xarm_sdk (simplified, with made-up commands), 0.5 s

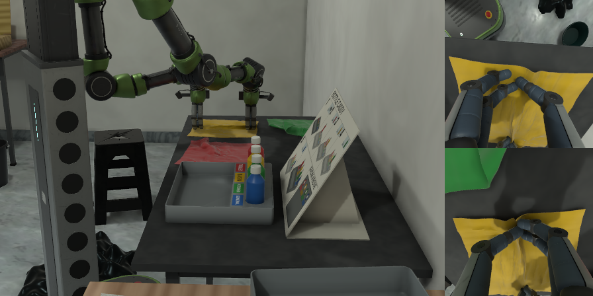R 624 116 15, -1 -2 -100, -54 -84 2, 0, tips 0 -2 140, 12 6 143, -12 10 145. L 459 226 17, -1 -1 -100, 55 84 -1, 0, tips 0 3 144, 12 -20 146, -12 -7 146. Base. Camera -511 -1743 654, 45 83 -32, 88 -48 0
right.set_servo_cartesian([623.7, 115.8, 14.9, 179.1, -0.2, -32.6])
right.set_gripper_position(0)
right.move_thumb(0.0, -1.6, 140.0)
right.move_index(11.5, 6.3, 143.4)
right.move_middle(-11.5, 9.9, 144.5)
left.set_servo_cartesian([459.2, 225.8, 16.8, -179.3, -0.2, 146.9])
left.set_gripper_position(0)
left.move_thumb(0.0, 2.7, 144.4)
left.move_index(11.5, -20.4, 146.1)
left.move_middle(-11.5, -7.5, 146.4)
base.move(0.0, 0.0, 0.0)

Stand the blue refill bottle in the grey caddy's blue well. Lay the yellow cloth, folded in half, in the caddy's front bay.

right.set_servo_cartesian([624.3, 116.0, 14.5, 179.2, -0.2, -32.7])
right.move_thumb(0.0, 8.3, 135.5)
right.move_index(11.5, -4.3, 139.9)
right.move_middle(-11.5, -4.6, 139.8)
left.set_servo_cartesian([459.3, 224.9, 15.7, -179.2, -0.2, 146.9])
left.move_thumb(0.0, -14.7, 134.4)
left.move_index(11.5, -4.4, 141.1)
left.move_middle(-11.5, 11.5, 138.7)
base.move(0.0, -0.1, 0.0)
